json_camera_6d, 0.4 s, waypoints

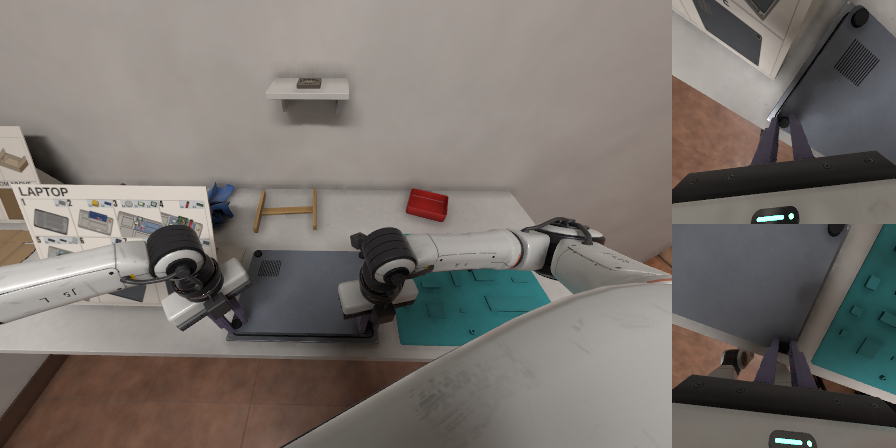R 71 220 509, 0 69 73, 98 -15 15, 20. L -221 217 511, 1 69 73, 75 -49 45, 19. Base. Head -24 47. Camera 1368, 0 -68 -73
{"right": {"position": [0.071, 0.220, 0.509], "rotation": [-0.217, -0.711, 0.669, 0.976, -0.155, 0.152], "gripper": 0.020}, "left": {"position": [-0.221, 0.217, 0.511], "rotation": [-0.666, -0.540, 0.515, 0.746, -0.487, 0.454], "gripper": 0.019}, "base": [0.000, 0.000, 0.000], "head": [-0.420, 0.819]}

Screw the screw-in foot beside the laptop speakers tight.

{"right": {"position": [0.072, 0.220, 0.508], "rotation": [0.653, -0.551, 0.520, 0.758, 0.480, -0.442], "gripper": 0.012}, "left": {"position": [-0.221, 0.217, 0.511], "rotation": [0.200, -0.710, 0.675, 0.980, 0.145, -0.137], "gripper": 0.012}, "base": [0.000, 0.000, 0.000], "head": [-0.419, 0.819]}
